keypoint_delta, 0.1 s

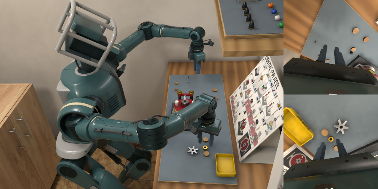R 167 919 847, 0 100 0, -88 0 47, 35. L 201 872 1319, -1 100 -1, 21 -1 -98, 24. Base. Camera 976, -7 60 79, 99 11 0

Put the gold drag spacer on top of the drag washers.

R499520500 L500500500 B500500500
